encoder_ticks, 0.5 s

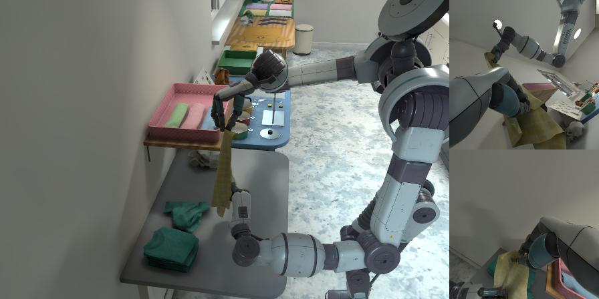R joints 84 17 -59 116 37 -91 75, 634 177 1237, 13 34 -93, 97 15 19, 0, tips 21 44 154, 30 63 155, 5 62 155. L joints 18 15 11 92 124 -77 -99, 605 197 964, 46 -84 -27, 6 33 -94, 0, tips 21 -51 154, 30 -63 155, 5 -62 154. Torso joints 535. Base. Camera 456 1285 1892, 13 -82 -56, -99 -15 -1
3000,2242,1373,3373,2472,1013,2902,0,21,44,154,30,63,155,5,62,155,2252,2220,2175,3093,3455,1168,927,0,21,-51,154,30,-63,155,5,-62,154,535,0,0,2048

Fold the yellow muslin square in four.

2971,2280,1393,3406,2495,1057,2876,0,23,58,151,29,55,152,6,58,153,2204,2298,2188,3204,3390,1294,1143,0,22,-64,149,29,-53,152,6,-60,153,535,0,0,2048
